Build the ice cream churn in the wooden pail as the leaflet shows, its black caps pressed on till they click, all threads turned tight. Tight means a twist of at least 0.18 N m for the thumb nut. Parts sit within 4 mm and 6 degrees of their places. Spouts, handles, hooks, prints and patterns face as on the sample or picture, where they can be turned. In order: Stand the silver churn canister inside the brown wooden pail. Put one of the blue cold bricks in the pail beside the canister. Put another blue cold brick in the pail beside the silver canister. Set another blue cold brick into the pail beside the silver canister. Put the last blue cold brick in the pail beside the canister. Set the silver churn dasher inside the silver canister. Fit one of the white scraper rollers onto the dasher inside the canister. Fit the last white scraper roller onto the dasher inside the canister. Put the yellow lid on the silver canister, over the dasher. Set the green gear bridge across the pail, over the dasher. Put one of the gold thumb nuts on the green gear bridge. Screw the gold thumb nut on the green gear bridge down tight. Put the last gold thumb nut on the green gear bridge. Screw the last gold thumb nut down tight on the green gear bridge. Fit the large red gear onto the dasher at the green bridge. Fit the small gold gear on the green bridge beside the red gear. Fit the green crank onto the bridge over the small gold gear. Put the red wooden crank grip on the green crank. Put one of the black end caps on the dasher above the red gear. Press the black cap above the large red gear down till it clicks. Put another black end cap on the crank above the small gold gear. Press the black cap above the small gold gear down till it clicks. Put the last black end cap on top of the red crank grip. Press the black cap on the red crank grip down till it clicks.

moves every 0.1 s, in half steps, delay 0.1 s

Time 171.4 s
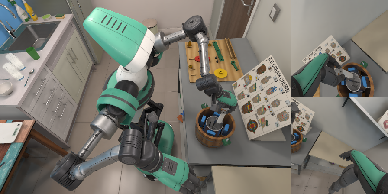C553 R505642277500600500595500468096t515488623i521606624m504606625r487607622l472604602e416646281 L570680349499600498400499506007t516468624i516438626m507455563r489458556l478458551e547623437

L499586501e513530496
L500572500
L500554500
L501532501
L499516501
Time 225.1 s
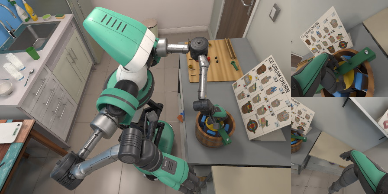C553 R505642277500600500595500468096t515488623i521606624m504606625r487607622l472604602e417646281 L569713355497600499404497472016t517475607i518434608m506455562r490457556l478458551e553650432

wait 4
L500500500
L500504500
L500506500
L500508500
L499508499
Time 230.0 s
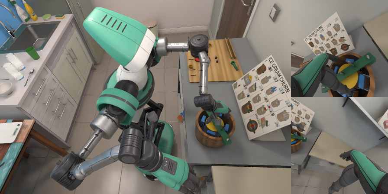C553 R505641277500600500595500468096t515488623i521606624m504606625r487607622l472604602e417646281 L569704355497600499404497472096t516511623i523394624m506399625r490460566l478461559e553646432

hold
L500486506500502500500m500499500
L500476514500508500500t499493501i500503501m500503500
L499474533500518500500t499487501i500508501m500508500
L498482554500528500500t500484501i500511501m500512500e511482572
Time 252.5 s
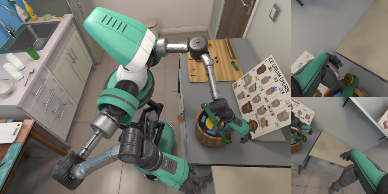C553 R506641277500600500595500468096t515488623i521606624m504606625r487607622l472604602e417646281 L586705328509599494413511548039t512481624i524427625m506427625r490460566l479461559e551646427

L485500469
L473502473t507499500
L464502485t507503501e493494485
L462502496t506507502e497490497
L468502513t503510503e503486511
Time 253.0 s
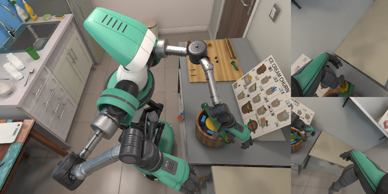C553 R506642277500600500595500468096t515488623i521606624m504606625r487607622l472604602e417646281 L584705322509599493413511548027t516470622i524427625m506427625r490460566l479461559e549647421

L475502526t500511502
L488500533t497511502
L500500534t495509501
L515500531t494506500
L523500525t494502500
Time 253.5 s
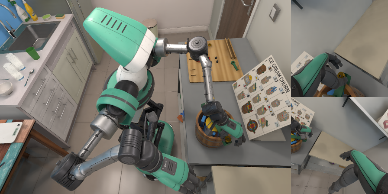C553 R505642277500600500595500468096t515488623i521606624m504606625r487607622l472604602e417646281 L578705327509599493413511547040t520482625i524427625m506427625r490460566l479461559e550644426

L528500511t495499500
L531500500t498497500
L527500487t501495499
L521500479
L510500470t503494499
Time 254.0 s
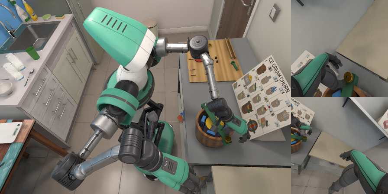C553 R505641277500600500595500468096t515488623i521606624m504606625r487607622l472604602e417646281 L585706329509599494413511547042t513484625i524427625m506427625r490460566l479461559e551645428

L500500466
L484500468t506495500
L471500472e488496475
L463500483t507503501e493494485
L462502496t506507502e497490497
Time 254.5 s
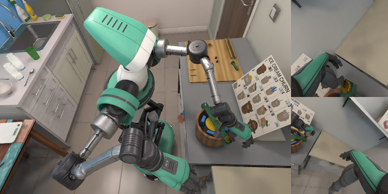C553 R506642277500600500595500468096t515488623i521606624m504606625r487607622l472604602e417646281 L585705323509599494413511548029t513471623i524427625m506427625r490460566l479461559e549647422

L466502515t503510502
L475502526t500511502
L489500531t498509501
L499500533t496508500
L513500530t495504500
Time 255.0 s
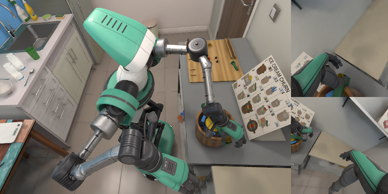C553 R505642277500600500595500468096t515488623i521606624m504606625r487607622l472604602e417646281 L578706325509599493413511547038t520480625i524427625m506427625r490460566l479461559e550645424

L520500525t495501500
L514500520t497497500
L502500513t499496500
L484498496t500496499
L474498483
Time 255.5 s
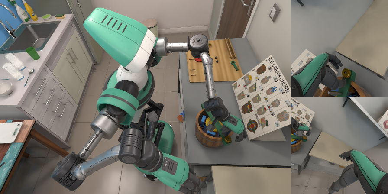C553 R506642277500600500595500468096t515488623i521606624m504606625r487607622l472604602e417646281 L581706331509599493413511547040t515482625i524427625m506427625r490460566l479461559e552644430

L479498482t500498500
hold
L500500500
hold
hold
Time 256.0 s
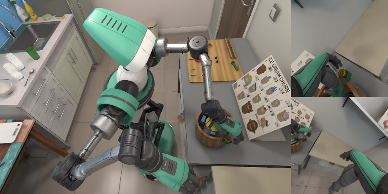C553 R505642277500600500595500468096t515488623i521606624m504606625r487607622l472604602e417646281 L577706328509599494413511547037t515479625i524427625m506427625r490460566l479461559e551644427

hold
hold
L504498499
L510496498
L518496504
L524498512e503496511
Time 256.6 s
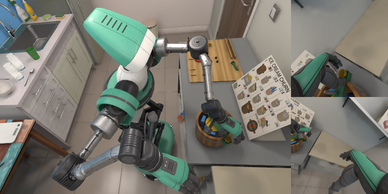C553 R505642277500600500595500468096t515488623i521606624m504606625r487607622l472604602e417646281 L578705328509599494413511548038t515480625i524427625m506427625r490460566l479461559e551645427

L531500511t499497499e501494507
L534500502t499495499
L531500488t499494499
L524500479t500493499
L511500469t502493499
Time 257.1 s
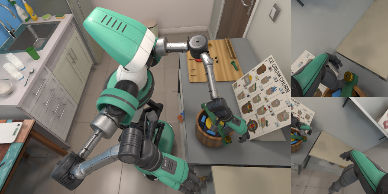C553 R505641277500600500595500468096t515488623i521606624m504606625r487607622l472604602e417646281 L585705329509599494413511547040t513483624i524427625m506427625r490460566l479461559e551645428

L498500467
L485500469t505497500
L473500473t506500501
L464502485t506504501
L462502499t505508502
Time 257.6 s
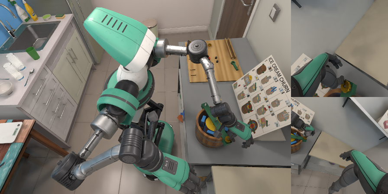C553 R506642277500600500595500468096t515488623i521606624m504606625r487607622l472604602e417646281 L585705323509599493413511548029t513471623i524427625m506427625r490460566l479461559e549646421

L466502515t503510502
L475502526t500512502
L488502533t497511501
L500500534t496508500e510490530
L513500530t495504500e507488524
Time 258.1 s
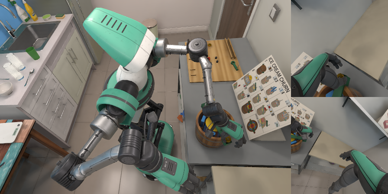C553 R505642277500600500595500468096t515488623i521606624m504606625r487607622l472604602e417646281 L578706325509599493413511548038t520481625i524427625m506427625r490460566l479461559e550645424

L523500522t496501500
L527500512t497497500
L531500502t499496500
L528500488t500495500
L521500479t501494500
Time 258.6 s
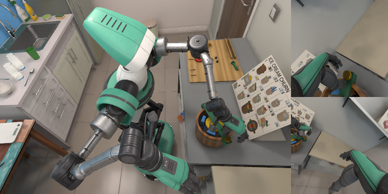C553 R505641277500600500595500468096t515488623i521606624m504606625r487607622l472604602e417646281 L583706330509599493413511547042t514484625i524427625m506427625r490460566l479461559e551644429

L510500470
L500500466t504494499
L485500466
L473500473t507498500
L464500485t507503501
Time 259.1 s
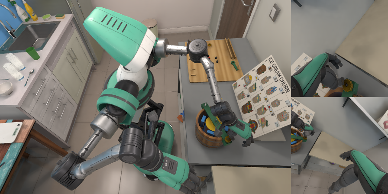C553 R506641277500600500595500468096t515488623i521606624m504606625r487607622l472604602e417646281 L587706324509599494413511548032t511474623i524427625m506427625r490460566l479461559e549647422

L460502498t506507502
L465502513t503510502
L473502522t500511502e506486517
L482502519t497510501
L486500509t496507500
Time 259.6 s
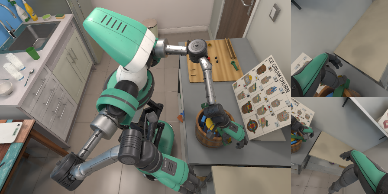C553 R505642276500600500595500468096t515488623i521606624m504606625r487607622l472604602e417646281 L579706323509599493413511548035t520477624i524427625m506427625r490460566l479461559e549645423

L493498516t496502500
L500498528t497498500
L503500525t498496500
L502500513
hold
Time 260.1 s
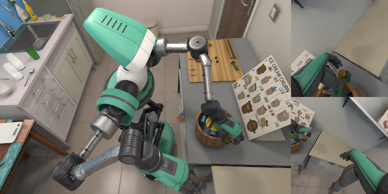C553 R505642277500600500595500468096t515488623i521606624m504606625r487607622l472604602e417646281 L577706328509599493413511547039t515481625i524427625m506427625r490460566l479461559e551644427

hold
hold
hold
hold
L506498497
L508496494
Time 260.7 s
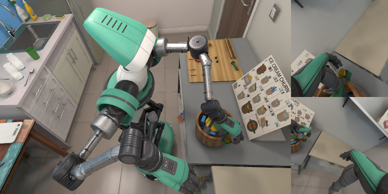C553 R505642277500600500595500468096t515488623i521606624m504606625r487607622l472604602e417646281 L577706328509599493413511547037t515480625i524427625m506427625r490460566l479461559e551644427

L516498501500498500500
L523498511
L531500511t500497499
L535500504500500500500t500495499
L532500490t500493499
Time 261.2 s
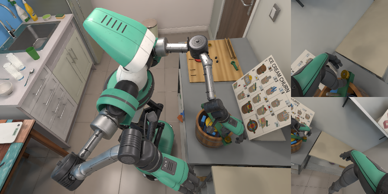C553 R505641277500600500595500468096t515488623i521606624m504606625r487607622l472604602e417646281 L581705329509599494412511547042t515484625i524427625m506427625r490460566l479461559e551645428

L525500477t501491499
L512500467t503491499e487500468
L498500465t505493499e485500466
L484500468e487502470
L476500473t506500501e493516476
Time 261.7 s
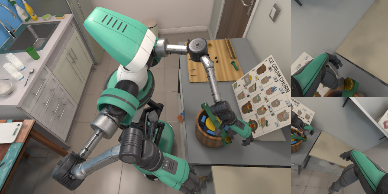C553 R506641277500600500595500468096t515488623i521606624m504606625r487607622l472604602e417646281 L587706325509599494412511547033t511475623i524427625m506427625r490460566l479461559e549646423

L481500479t505504501e494516483
L490502485t503507502e497522489
L482500490t501507501e500520494
L467500499t498504501e504520504
L462498516e510508518
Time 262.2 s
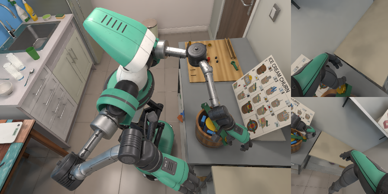C553 R505642277500600500595500468096t515488623i521606624m504606625r487607622l472604602e417646281 L583706320509599494412511547035t518478624i524427625m506427625r490460566l479461559e548650419

L468498530
L485500541t499500500
L500500542
L506500528
L503500511
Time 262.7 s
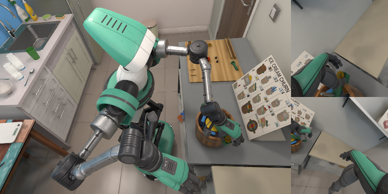C553 R505641277500600500595500468096t515488623i521606624m504606625r487607622l472604602e417646281 L577706327509599493412511547037t515480625i524427625m506427625r490460566l479461559e552650427

hold
hold
hold
hold
L501500501504500507500
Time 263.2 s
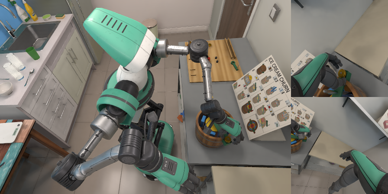C553 R505642277500600500595500468096t515488623i521606624m504606625r487607622l472604602e417646281 L577706328509599494412511547037t515480625i524427625m506427625r490460566l479461559e552650428

L500502500507500513500
L500502500507500513500
L500502500506500511500
hold
hold
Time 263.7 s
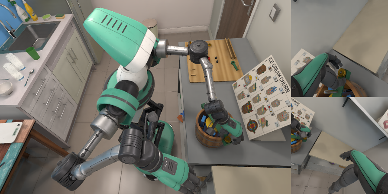C553 R505642277500600500595500468096t515488623i521606624m504606625r487607622l472604602e417646281 L577706328501600498412502547037t515480625i524427625m506427625r490460566l479461559e551651426

hold
Lt500494500i499505500m500505500
hold
Lt500494500m500505500
Lt500495500i500505500m500505500
Lt499500500m500505500
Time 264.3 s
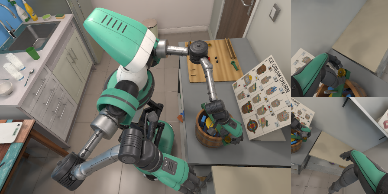C553 R505642277500600500595500468096t515488623i521606624m504606625r487607622l472604602e417646281 L577706328500600499412500547028t515475625i523432625m506432625r490460566l479461559e551651426

Li500504500m500505500
Lt500498499i501500500m500501500
Lt501485496i499505499m500505498r500500499l500500499
Lt502472491i498511496m499510495r500500497l500500497
Lt504465486i498515494m499514493
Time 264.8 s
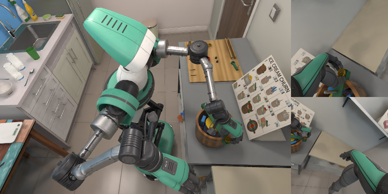C553 R505642277500600500595500468096t515488623i521606624m504606625r487607622l472604602e417646281 L577706328500600499412500547023t515474625i524435625m506436625r490460566l479461559e551651426

Lt504467487i498515495m499514493r500500497
Lm500514494r500500497l501499498
L501498499l501499498
Lr500500497l501499498
Lr500500497l500500498
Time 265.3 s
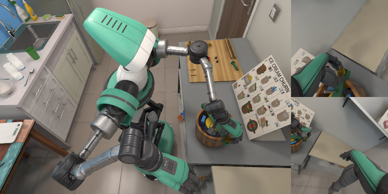C553 R505641277500600500595500468096t515488623i521606624m504606625r487607622l472604602e417646281 L577706328500600499412500547020t515472624i524437625m506436625r490460561l479460555e551651426

hold
Lr500499498l500500498
L501498499500502500500
L501498499500512500500
L501498499500522500500r499499499l500499499
L501498499500530500500
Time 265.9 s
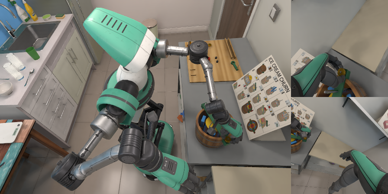C553 R505641277500600500595500468096t515488623i521606624m504606625r487607622l472604602e417646281 L577706328500600499413500550020t515472624i524437625m506436625r490459558l479460552e552651427

L501498499500530500500e506500520
L501498499500532500500t503468487r500499499l500499499
L501498499500532500500
L501498499497532500500
L501498499497530500500
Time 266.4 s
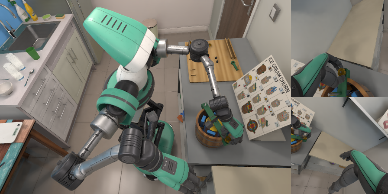C553 R505641277500600500595500468096t515488623i521606624m504606625r487607622l472604602e417646281 L577706328499600499429500570020t516472624i524437625m506436625r490458556l478458551e553652431

L501498499500530500500
L501498499500532500500
L501498499500532500500
L501498499499532499500e503506506
L500500497499530499500t501468487r500499500
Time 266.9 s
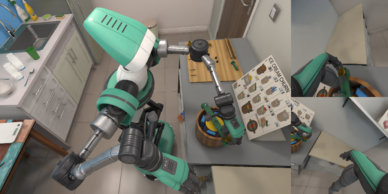C553 R505641277500600500595500468096t515488623i521606624m504606625r487607622l472604602e417646281 L577706329499600499449501586020t517472624i524436625m506437625r490458556l478458551e554655434

L500500497499530499500
L500498497500532500500
L500500497500532500500
L499500499499532501500
L499500499499530501500
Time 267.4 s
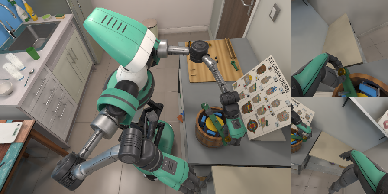C553 R505641277500600500595500468096t515488623i521606624m504606625r487607622l472604602e417646281 L577706328500600499473501596020t517472624i524436625m506437625r490457556l478458551e554658434

L499500499500524500500t499468487
L499500499500518500500
L499500499500512500500
L499500499500510500500
L499500499500510500500
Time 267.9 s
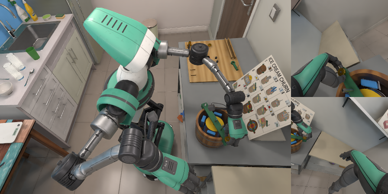C553 R505641277500600500595500468096t515488623i521606624m504606625r487607622l472604602e417646281 L577706329499600498490501600020t518472624i524436625m506437625r490457556l478458551e554661433

L499500499500512500500
L499500499500512500500t497468487
L499500499500512500500
L499500499500512500500
L499500499500512500500
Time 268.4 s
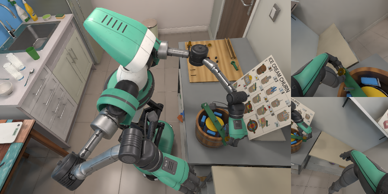C553 R505641277500600500595500468096t515488623i521606624m504606625r487607622l472604602e417646281 L577706329500600499499501600020t517472624i524436625m506437625r490457556l478458551e553662432

L499500499500510500500
L499500499500510500500
L500500500500498500500
L500500500500496500500
Lt496468487
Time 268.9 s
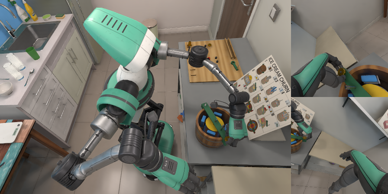C553 R506641277500600500595500468096t515488623i521606624m504606625r487607622l472604602e417646281 L577706328499600499505501600020t517472624i524436625m506437625r490457556l478458551e553662431

hold
hold
L499500499500512500500
L499500499499520499500
L499500499499518499500
